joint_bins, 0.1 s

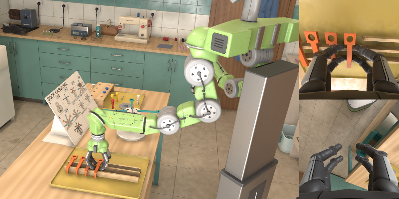R joints 16 -28 87 54 60 -147 -31, 448 -300 1053, 0 0 -100, 26 97 0, 34, tips 18 -25 146, 18 25 146, -18 25 146, -18 -24 147. L joints 43 -20 69 42 36 -111 35, 375 469 903, 0 0 -100, -74 -67 0, 23, tips 18 19 146, 18 -19 146, -18 -19 147, -18 19 146. Torso joints 840. Base. Camera -637 1083 1809, 67 -60 -43, -64 -76 7

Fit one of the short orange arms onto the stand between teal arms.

128 128 128 128 128 128 128 69 128 128 128 128 128 128 128 128 128 128 128 128 128 128 128 128 128 128 128 31 128 126 128 128 130 128 128 130 128 128 126 128 128 128 128 128
